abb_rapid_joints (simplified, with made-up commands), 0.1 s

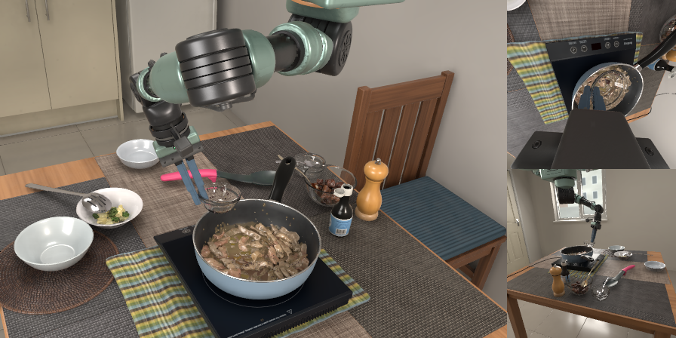R joints -124 101 115 135 -100 -73 9, 146 169 175, -16 -31 -94, -17 -93 33, 5. Torso joints 619. Camera -597 523 757, 72 -46 -53, -50 -86 7
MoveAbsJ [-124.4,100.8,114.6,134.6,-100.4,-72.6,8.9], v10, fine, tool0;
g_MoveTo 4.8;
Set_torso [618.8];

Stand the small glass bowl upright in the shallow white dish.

MoveAbsJ [-119.4,97.6,112.4,129.8,-102.7,-69.0,1.5], v400, fine, tool0;
g_MoveTo 0.0;
Set_torso [620.1];
